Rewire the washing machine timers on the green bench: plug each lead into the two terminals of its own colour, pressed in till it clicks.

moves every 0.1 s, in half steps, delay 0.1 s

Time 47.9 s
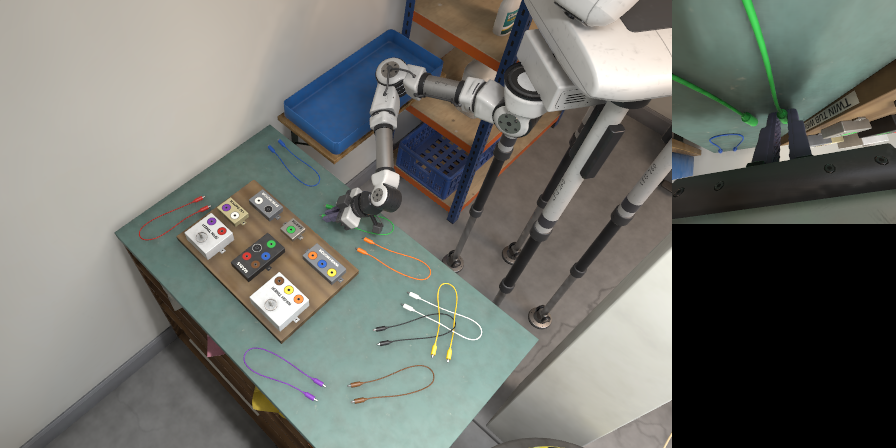C557 R494842481432571521470500405011e540775555

R488408497498526490500e481444481
R476406493493536484500e477436465
R455418488489546480500e472428445
R439434481485554479500e471438433
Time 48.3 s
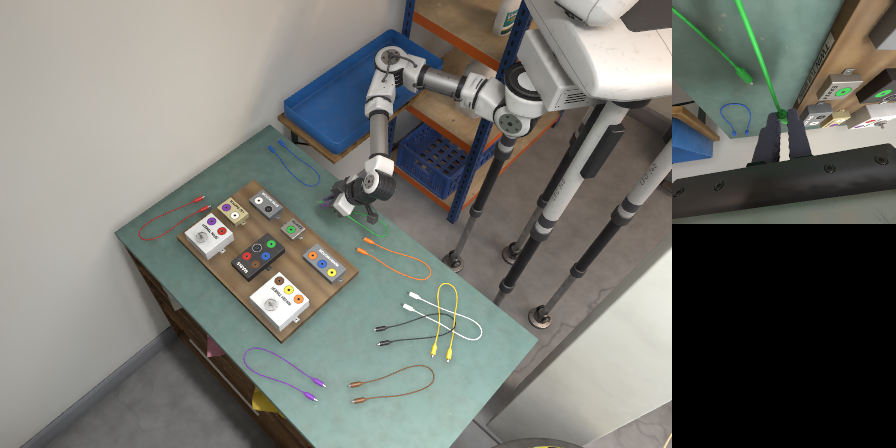C557 R492825481440575528457500410011e536761551

R427460473481560477500e471458421
R419478469477562479500e473488419
R415490468473562481500e477512421
R417502469469562485500
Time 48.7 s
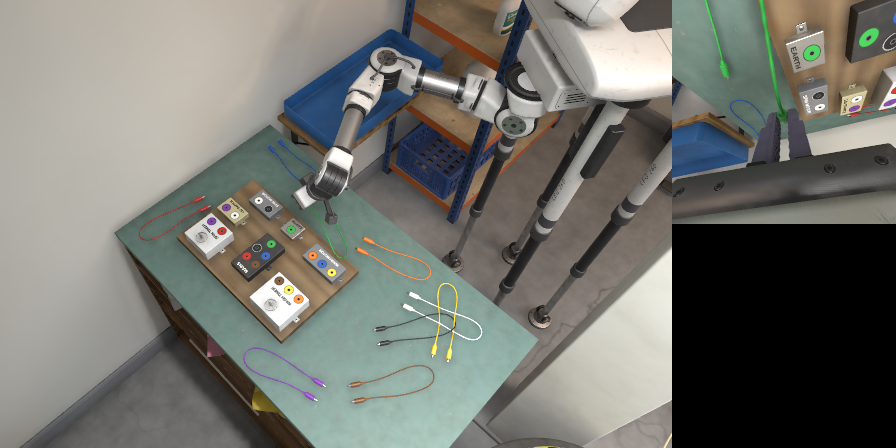C557 R476812475472588538420500440011e530752535

R423504471470562489500
R427504471470562493500
R433504471468562497500
R439506471468564499500
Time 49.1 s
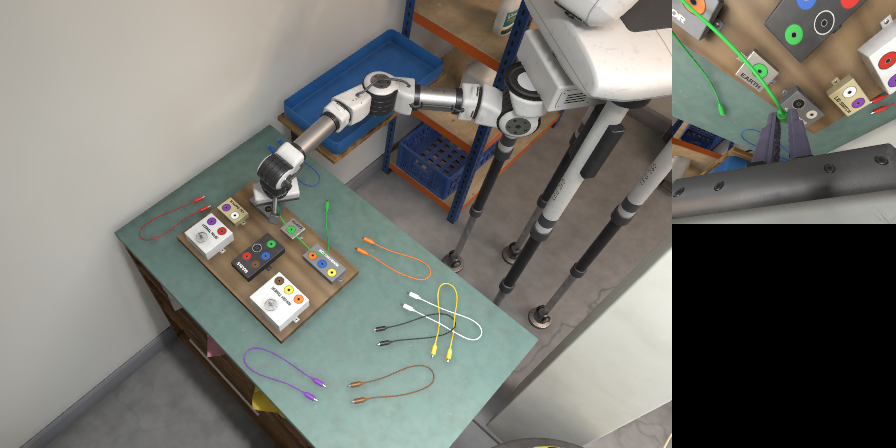C557 R459812468496597523401500483011e526756517

R447506470468564503500
R457506468468564509500
R469504469471564513500
R481504473471564515500
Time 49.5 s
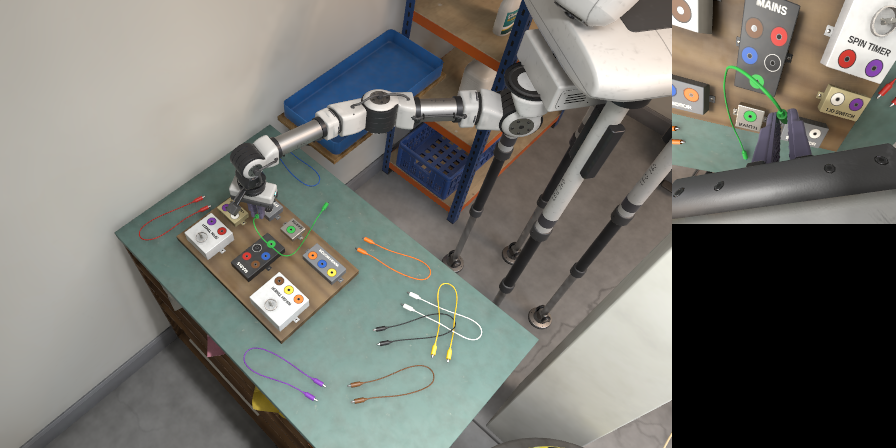C557 R448813461500600500405500531011e526759506

R499502476473562519500
R513502479475562521500
R523500483477564523500
R529502487479564525500e517528577
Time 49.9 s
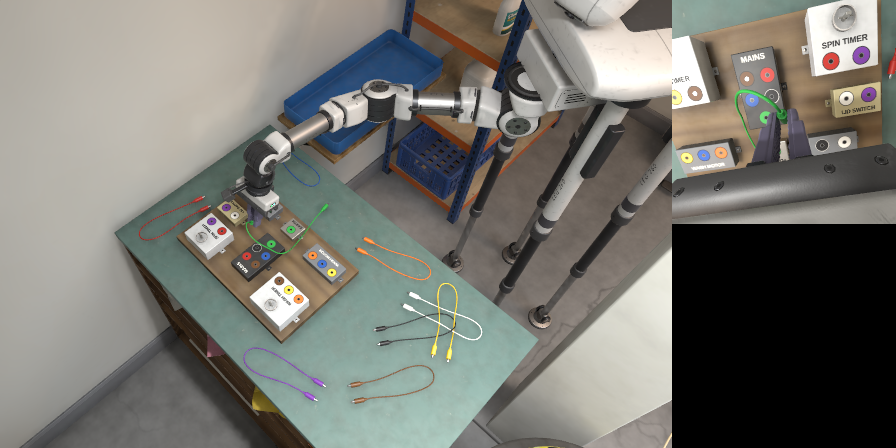C557 R446813456485598485426499567011e527763522

R530502489481564527500e516526559
R528502491485564529500e511518536
R524502493491564530500e504512510
R518506495495562530500
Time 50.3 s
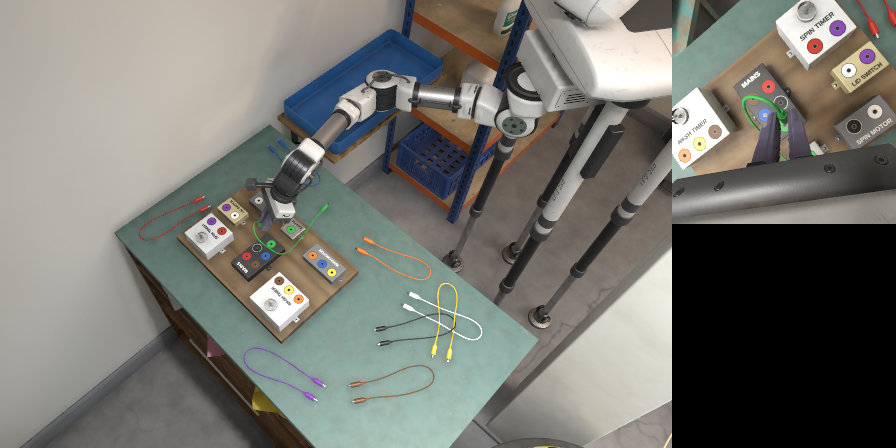C557 R453814453454588487471500596011e530768535

R514520495497560530500
R510534498499554528500
R508544498501542520500
R504546500503530514500
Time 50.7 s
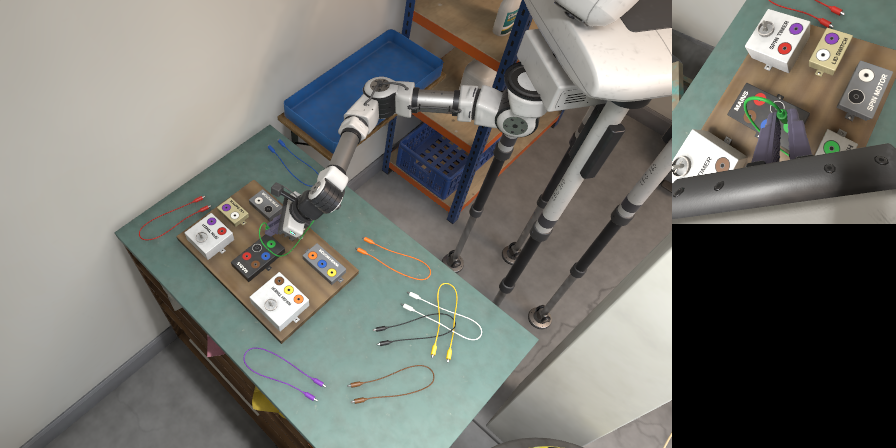C557 R456818452435575510514500599011e529772530

R502540500502518508500
R500528500502508504500
R500514500
hold
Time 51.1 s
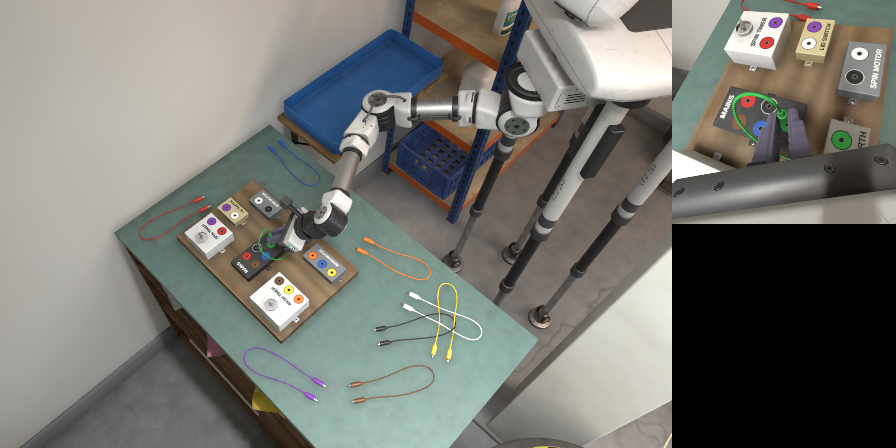C557 R457825452432570521529500596011e529777524

R500500500
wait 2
R500502500
R500506500
R500510500
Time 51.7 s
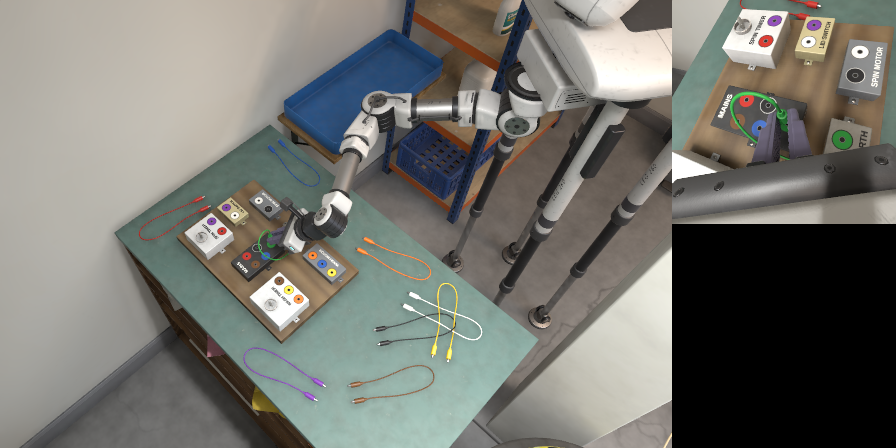C557 R457826452432570521529500596011e529777524

R500510500
R500512500
R500512500
R500512500
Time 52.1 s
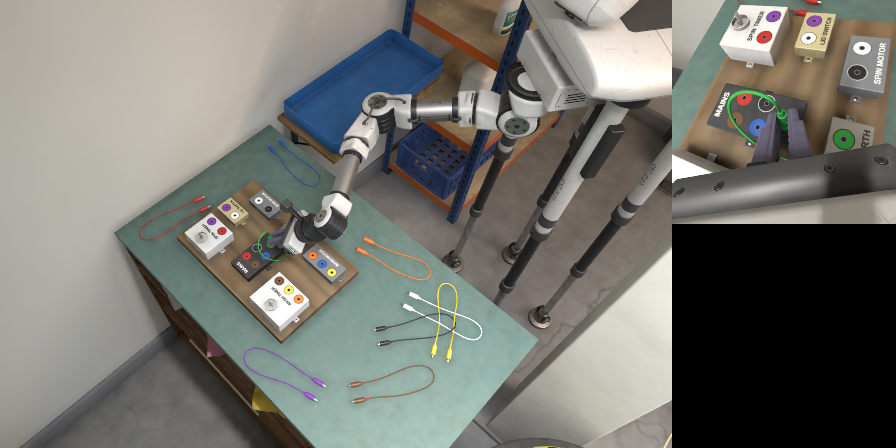C557 R456829452432570521529500596011e529778523

R500514500
R500516500
R498518500
R498522500
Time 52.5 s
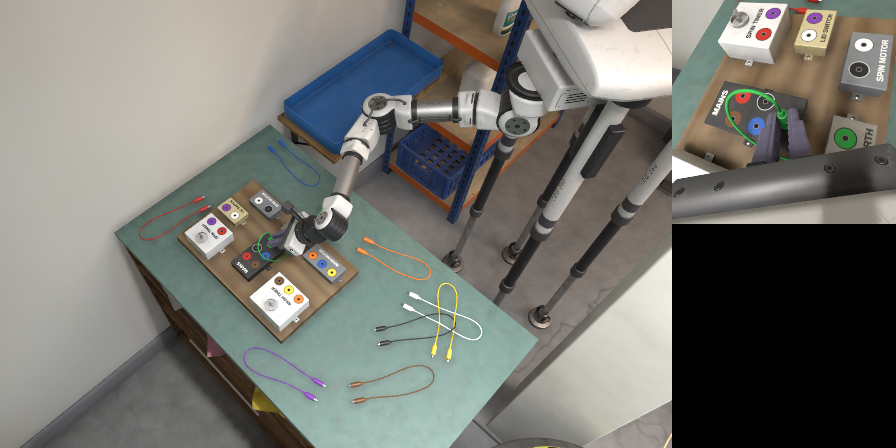C557 R457830452431569521529500596011e529779523

R498526500
R498528500498500496500
R500526500
R500532500
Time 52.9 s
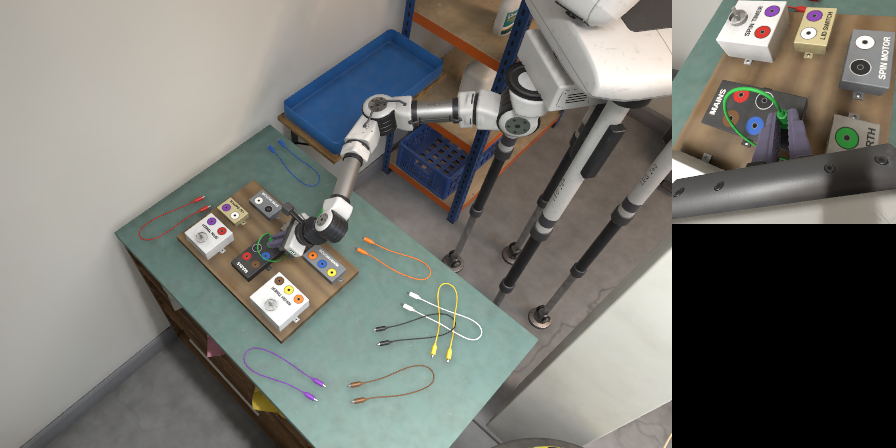C557 R457831452431569521530500596011e530780523

R500536500
R498504500500500498500
R498504500500500494500
hold
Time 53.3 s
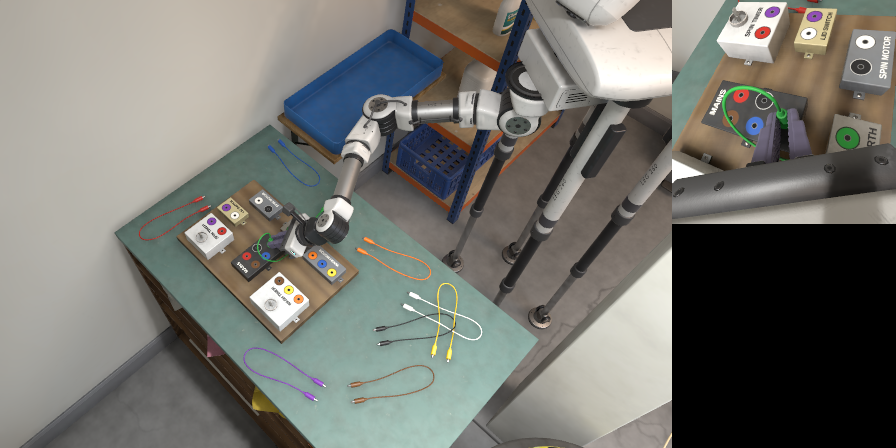C557 R456832452430568521529500596011e530780523

hold
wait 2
R500502500500500500500
hold
hold
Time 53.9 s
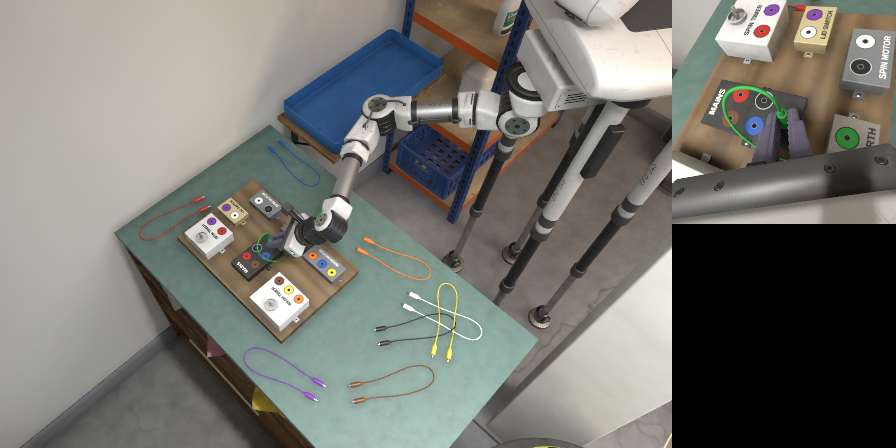C557 R456832452431569522530500596011e530780523

hold
R500500500
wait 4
R500500500500500500510
hold
hold
hold
R504498498
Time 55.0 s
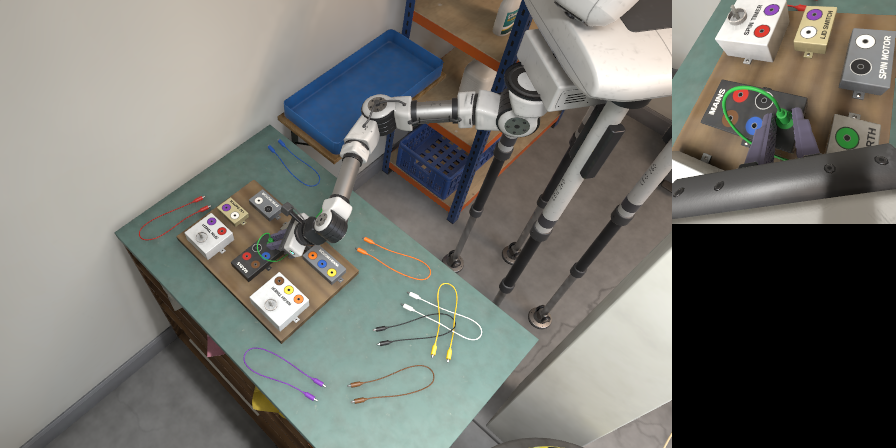C557 R456832452431569521530500596021e530780523

R512492498500500498500
R520476495498500494500
R526454493496500488500
R526430493493500480500
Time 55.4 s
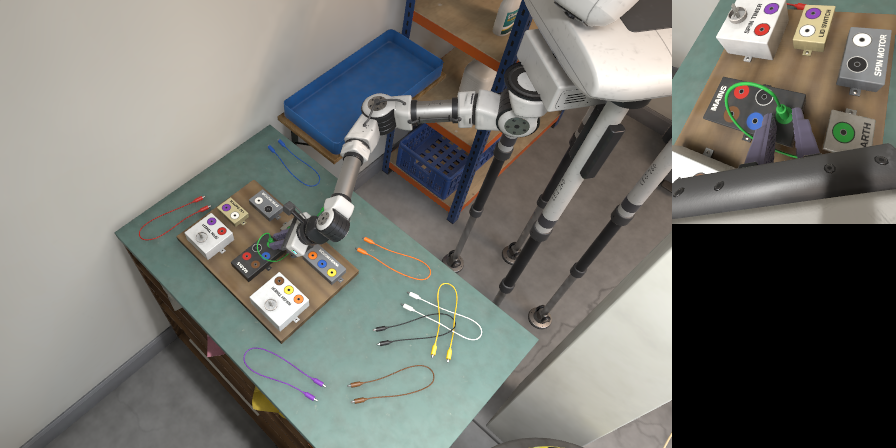C557 R459829451432571521530500596021e529779524

R524408493491500468500
R528400501488494458507
R534404511488484452500
R547424526490474452500
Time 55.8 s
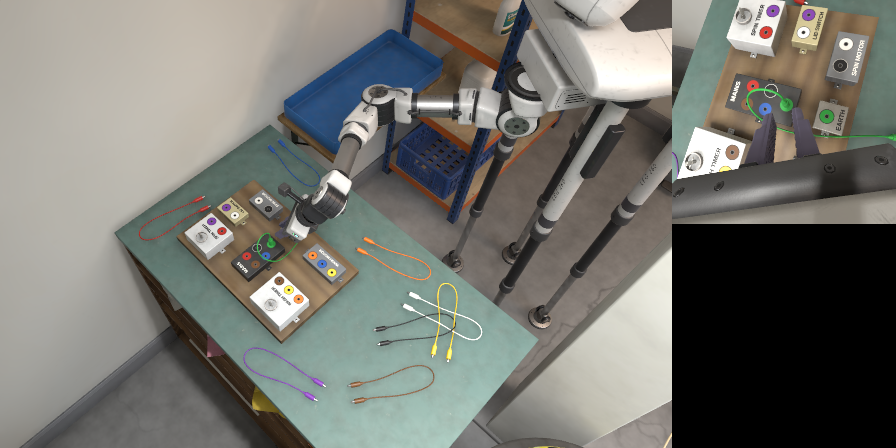C557 R465811450449585514528500596021e528770525

R566452539494460456500e510476554
R582478553498448462500e519474577
R593498564503440466500e528470589
R593512570507436468500e532464587
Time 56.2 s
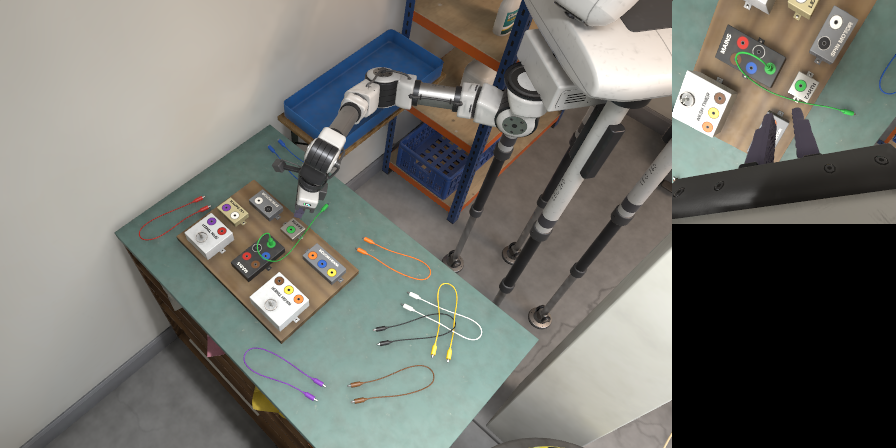C557 R476799456474597501505500600021e530764536

R585522575509434470500e531472573
R565532577513434469500e528474557
R541538578517434471500e522468539
R517546575519438473500e513462519
